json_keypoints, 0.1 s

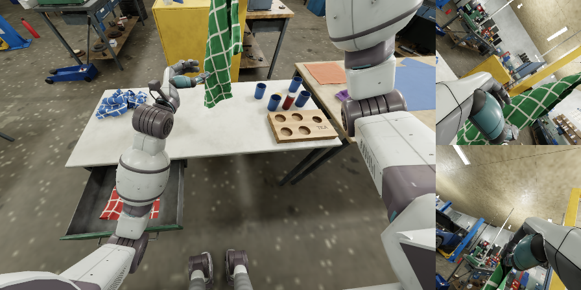R 797 -96 1492, 66 55 -50, 39 32 86, 0, tips 20 55 153, 33 64 154, 5 64 156. L 682 11 1162, 51 -86 -1, -86 -51 0, 51, tips 21 -22 153, 30 -93 155, 6 -93 154. Base. Camera 179 -7 1444, 55 -5 -84, -9 -100 0
{"right": {"points": [717.3, -162.2, 1552.2, 793.2, -99.0, 1483.2, 801.0, -92.6, 1500.5], "thumb": [20.5, 54.5, 153.3], "index": [32.7, 64.4, 154.1], "middle": [5.3, 63.5, 156.0]}, "left": {"points": [620.4, 114.7, 1163.4, 651.1, -6.6, 1162.2, 711.9, 29.4, 1162.2], "thumb": [21.0, -22.2, 153.4], "index": [29.8, -93.2, 154.9], "middle": [5.9, -93.2, 154.4]}, "base": [0.0, 0.0, 0.000]}

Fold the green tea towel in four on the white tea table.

{"right": {"points": [717.0, -162.0, 1552.4, 792.9, -98.7, 1483.5, 800.7, -92.3, 1500.9], "thumb": [24.6, 84.9, 139.6], "index": [28.9, 47.8, 146.2], "middle": [6.7, 50.8, 148.8]}, "left": {"points": [620.2, 114.9, 1163.5, 650.9, -6.3, 1162.4, 711.7, 29.6, 1162.4], "thumb": [21.0, -22.3, 153.4], "index": [29.8, -93.8, 155.2], "middle": [5.6, -93.5, 153.8]}, "base": [0.1, 0.0, 0.000]}
